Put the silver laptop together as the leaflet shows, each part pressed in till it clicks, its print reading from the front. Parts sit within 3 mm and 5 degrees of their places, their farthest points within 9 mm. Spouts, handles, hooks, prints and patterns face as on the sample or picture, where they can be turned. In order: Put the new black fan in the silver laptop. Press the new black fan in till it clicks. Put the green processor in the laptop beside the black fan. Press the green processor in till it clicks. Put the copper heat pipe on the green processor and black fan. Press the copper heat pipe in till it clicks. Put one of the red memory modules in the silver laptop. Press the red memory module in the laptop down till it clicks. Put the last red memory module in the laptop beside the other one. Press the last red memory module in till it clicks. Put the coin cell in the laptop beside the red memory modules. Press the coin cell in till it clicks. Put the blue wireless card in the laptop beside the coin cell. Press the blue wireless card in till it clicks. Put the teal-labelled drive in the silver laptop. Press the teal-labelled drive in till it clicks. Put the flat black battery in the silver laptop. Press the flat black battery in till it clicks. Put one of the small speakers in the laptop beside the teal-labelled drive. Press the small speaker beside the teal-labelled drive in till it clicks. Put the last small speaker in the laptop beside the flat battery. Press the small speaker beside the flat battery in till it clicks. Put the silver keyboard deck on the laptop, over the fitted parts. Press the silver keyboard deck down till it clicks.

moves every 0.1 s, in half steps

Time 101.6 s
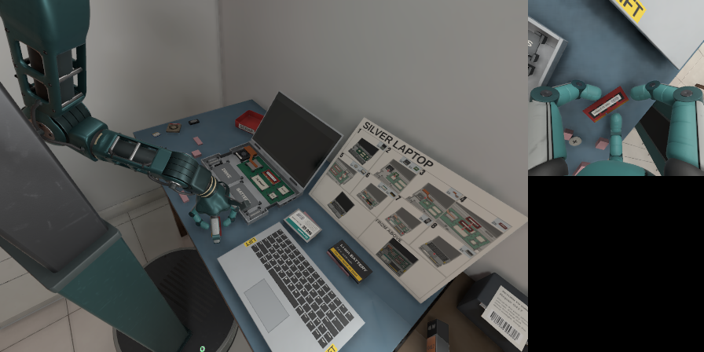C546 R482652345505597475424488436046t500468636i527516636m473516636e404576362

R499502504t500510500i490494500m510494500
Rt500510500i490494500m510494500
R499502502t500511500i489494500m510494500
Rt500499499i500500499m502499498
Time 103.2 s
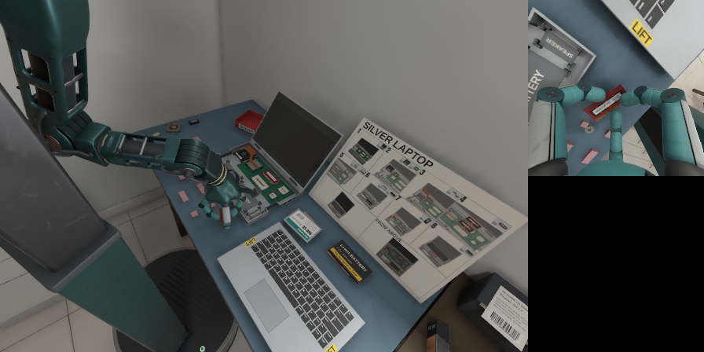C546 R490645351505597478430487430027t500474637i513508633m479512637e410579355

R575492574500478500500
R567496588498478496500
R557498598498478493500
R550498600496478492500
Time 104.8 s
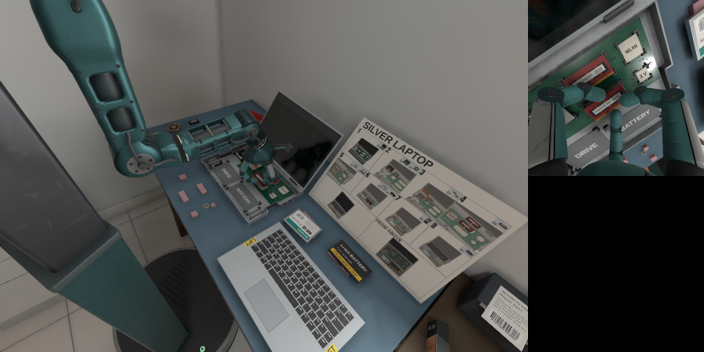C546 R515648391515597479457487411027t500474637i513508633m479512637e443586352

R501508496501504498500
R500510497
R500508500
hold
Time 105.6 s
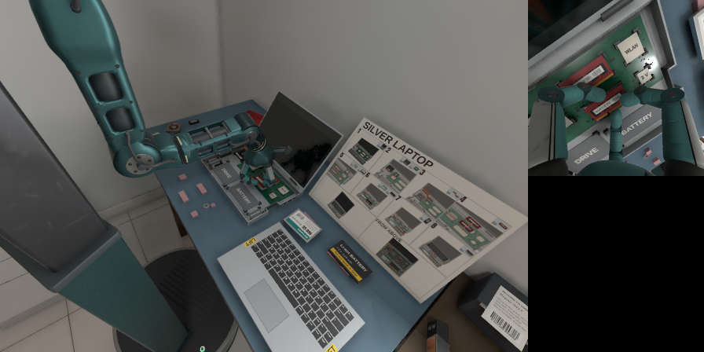C546 R515650390515597479455488411026t500475637i513508633m480511636e443586352

Rm506495497
Rt500504498m504496498
Rt500501499m501499499
Rt500499500m499500500
Rt500498500i501501500m499501500
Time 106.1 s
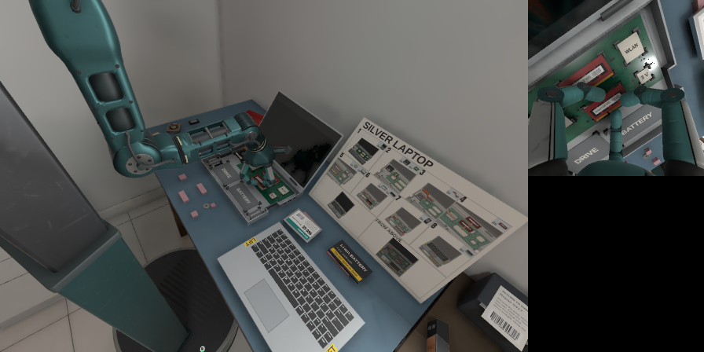C546 R515650390515597479455488411026t500474637i513508633m480512637e443586352

Rt500498500i502501500m498501500
Rt500497500i503502500m497502500
Rt500497500i506503501m496502500
Ri507504502
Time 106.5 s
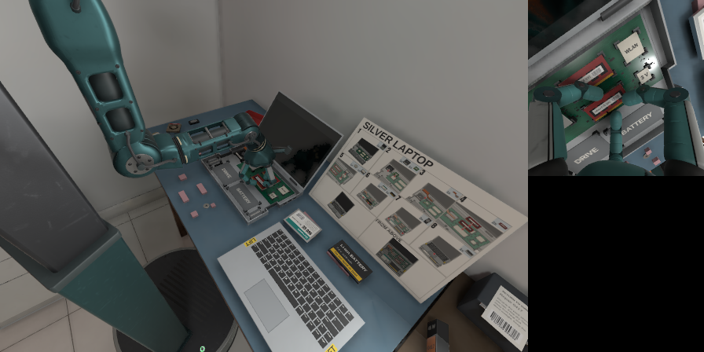C546 R515650390515597479455488411034t500471637i517510633m477514637e443586352

R500498500t500500499i507504502
R500496500t500501499i505503502
R500494500
R500494500t500501500
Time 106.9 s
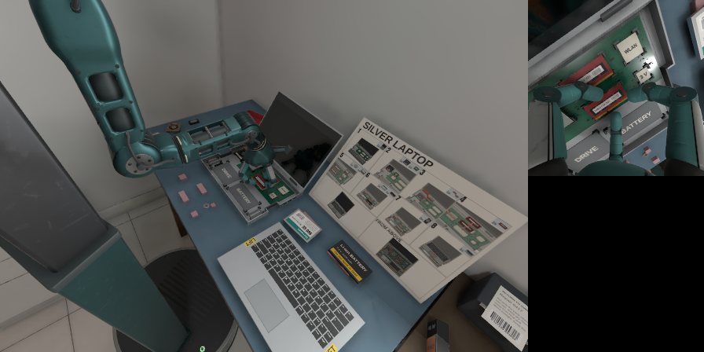C546 R515649390515597479455488411039t500471636i523513636m475514637e443586352

Ri501501501
hold
hold
R498498503508500506500t500506500i496498501m505497500
R497496508516498512500i496498500
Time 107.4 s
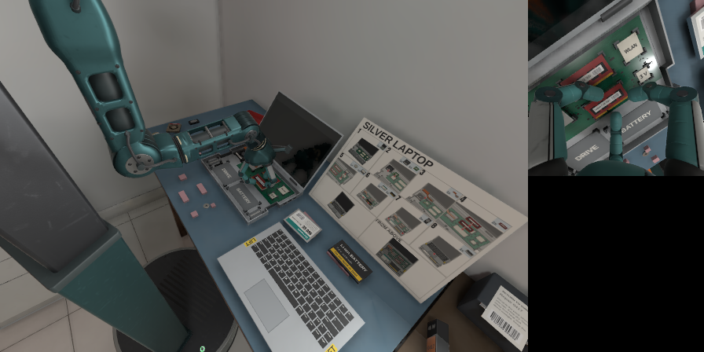C546 R515648390514597481455489411038t500473637i523513636m476514637e443586352

R497496508519498514500i496497500
R497502508519498514500t500503500i495497500m505497500
R495506506519498514500t500503500m505497500
R497508508519498512500i496497500m505497500
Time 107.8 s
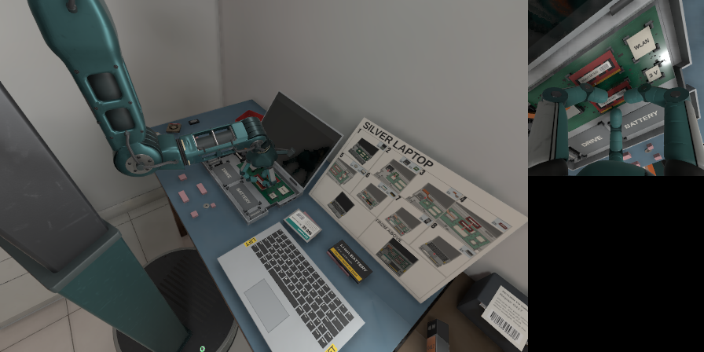C546 R514649392504600495458497409025t500478637i518510637m482510637e444586353

R496510505511500508500t500503500i495497500m505497500
R499512502505500504500t500504500i495497500m505497500
R500516500t500504500i495497500m505497500
R500522500t500504500i495497500m505497500
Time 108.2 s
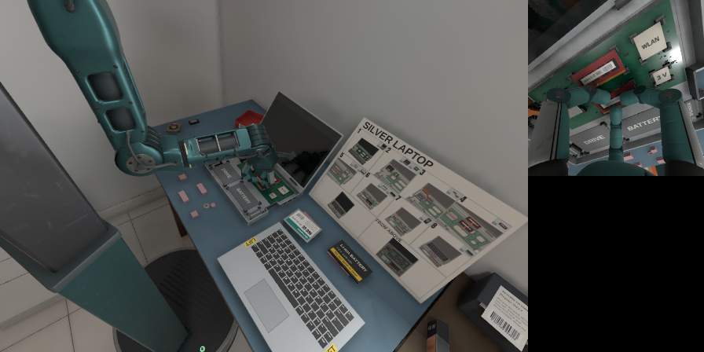C546 R514650393500600501458501409014t500483636i512507636m488507636e445586353

R498528499t500504500
R497534498
R497536498t500503501
R497536498t500503502m500500502
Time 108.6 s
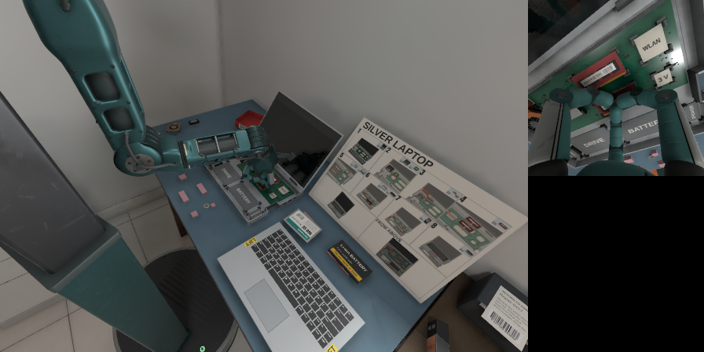C546 R514651394502600502458502409006t500487635i509505634m491505634e445586353

hold
Rt500502502
Rt500497502i502501502m499501502
Rt500497502
R495530496
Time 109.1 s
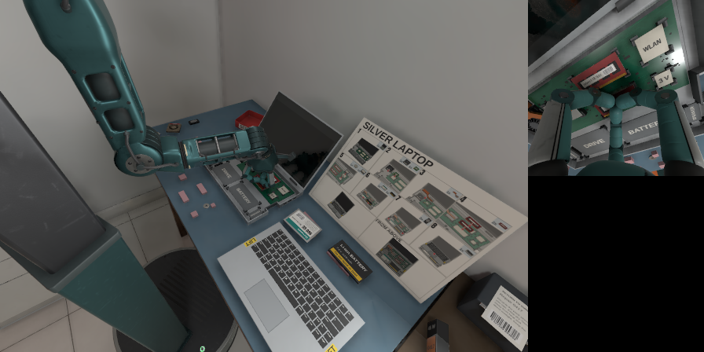C546 R514652394502600502458502409004t500489633i508505632m491505632e445586353

R495516496i503502504m498501504
R495500496t500496504i505503504m496502504
R495484496t500495504i506503504m494503504
R494472498t500495503i506503503
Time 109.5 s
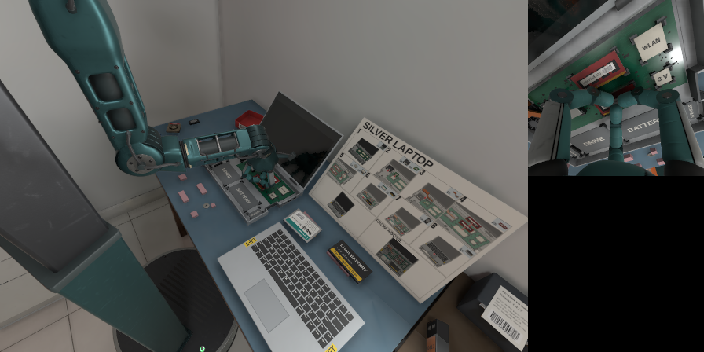C546 R514651393500600501458501409010t500486636i511507635m489506635e445586353

R489468492
R482472487t500499500
R484482488
R490492493
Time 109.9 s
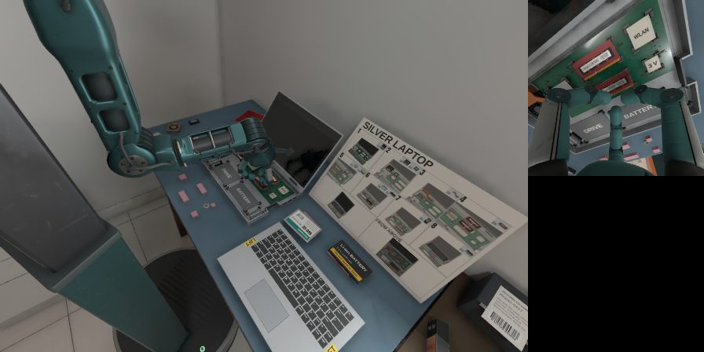C546 R511645391500600501458501409016t500483636i514508636m486508636e441586352

R497498498
hold
hold
hold
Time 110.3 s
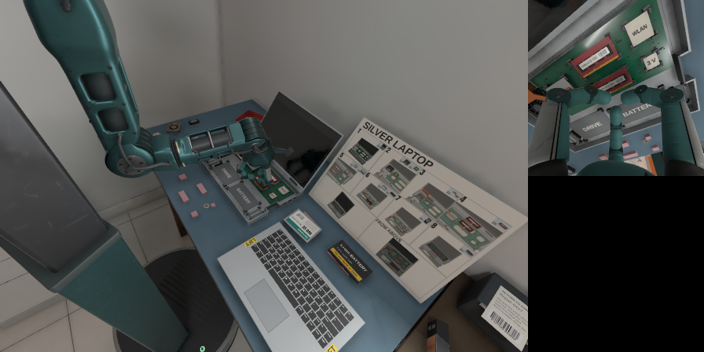C546 R510644391500600500458501409016t500483636i514508636m486508636e441586352

R500490500e502490501
R500474500e502472501
R502458501e502458501
R500450500e502454501
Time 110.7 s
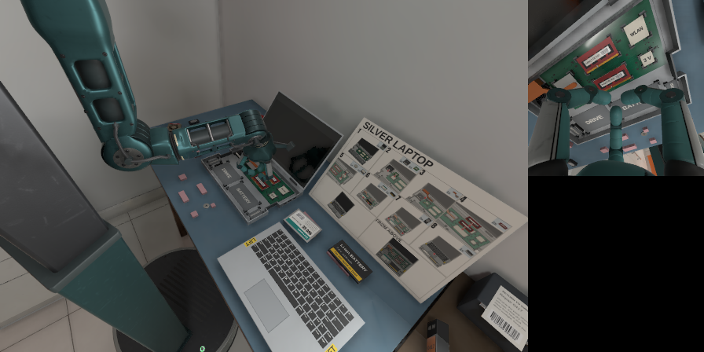C546 R510638391500600500458500409016t500483636i514508636m486508636e441581352

R500448500e500456500
R500454500e500458500
R500466500e500458500
Re500472500
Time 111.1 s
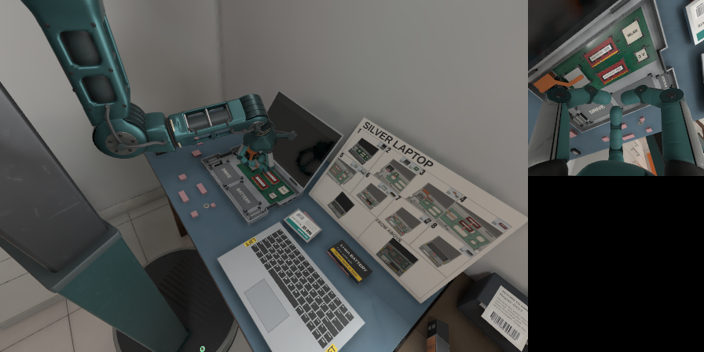C546 R510629391500600500458501409016t500483636i514508636m486508636e441572352

hold
hold
hold
hold
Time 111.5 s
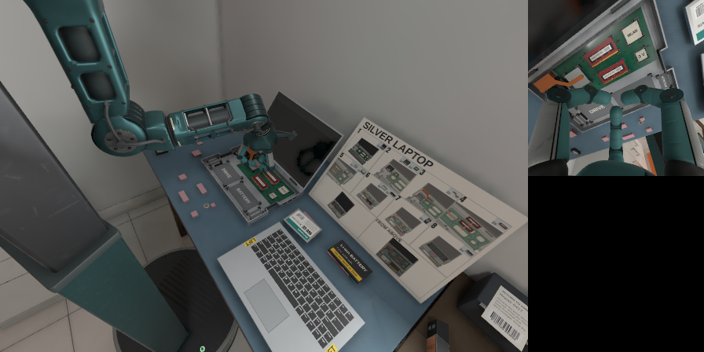C546 R510629391500600500458501409016t500483636i514508636m486508636e441571352

R478506483503498500500t500497500i502501500m497502500
R455514466506496499500t500492500i507504500m493504500
R434524451506494499500t500493500
R424526445506494499500
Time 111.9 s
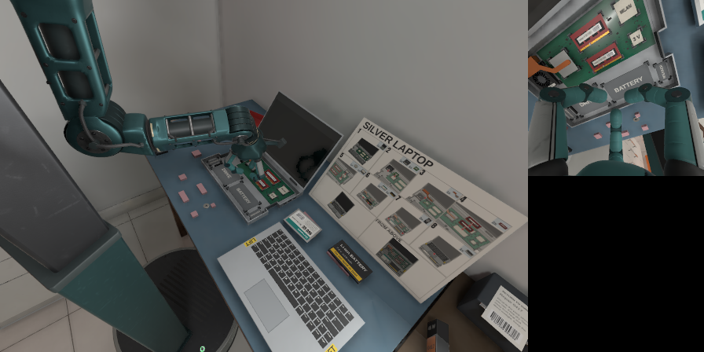C546 R500633384501600504461504408030t500476636i520512636m480511636e432570349

R414530441503494500500
R412532441503494500500
R411534446499496502500
R414534451494496501500
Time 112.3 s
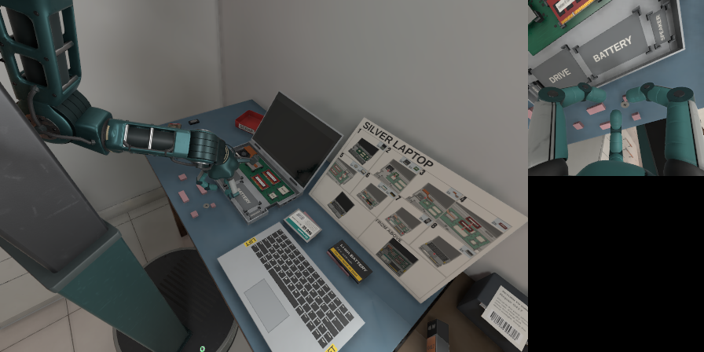C546 R482639372500600505464505407032t500476636i521512637m479512636e414565352

R424532461492496501500
R438528473492498501500
R462526484493498502500
R486522492
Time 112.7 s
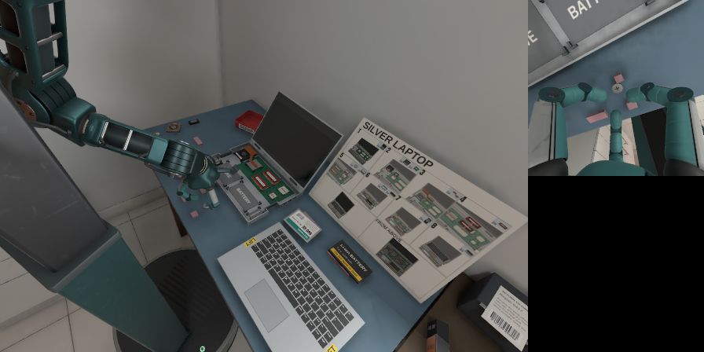C546 R471645367500600500466500406032t500476636i521512637m479512636e405561358

R501516498
R503510500
hold
hold
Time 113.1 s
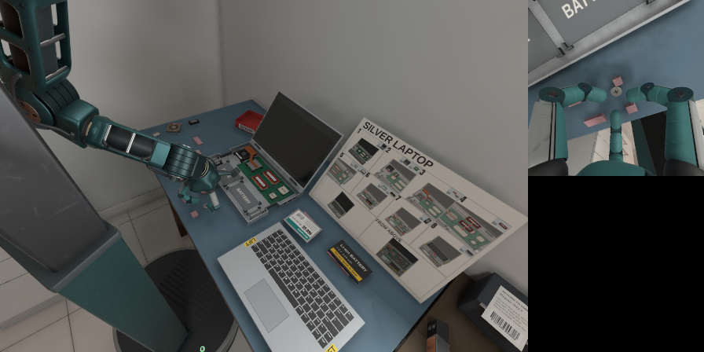C546 R471647367500600500466500406032t500476636i521512637m479512636e406562358

hold
R500512500498508499500
R503524500498514499500
R501526498500512500500
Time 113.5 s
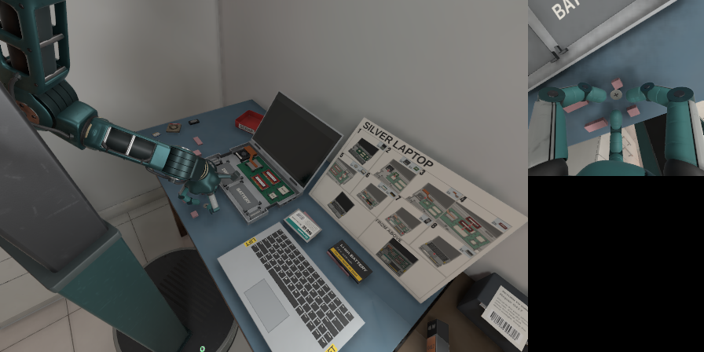C546 R472650367500600499460499408032t500476636i521512637m479512636e406562357

R501522498
R500518500
R502512501
R500506500
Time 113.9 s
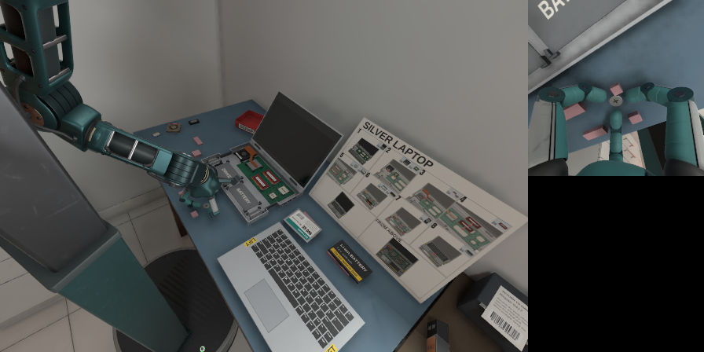C546 R472654367500600500459500409032t500476636i521512636m479512636e408563357

hold
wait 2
Rt500506500i496498500m504498500
hold
Ri496498500m504498500
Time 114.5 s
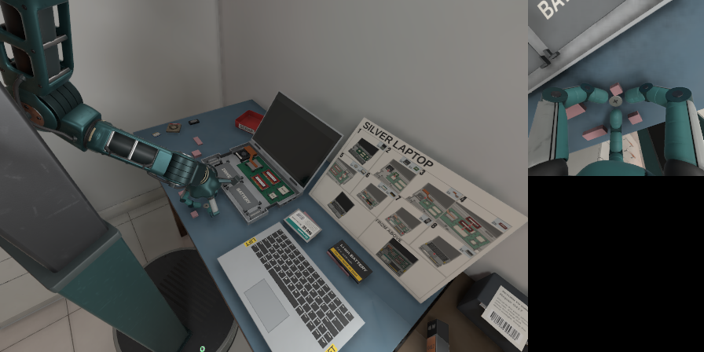C546 R472654367500600500459500409026t500480636i519511636m481511636e408563357

Rt500503500i496498500m504498500
Rt500503500i496498500m504498500
Ri496498500m504498500
Rt500503500i496498500m504498500
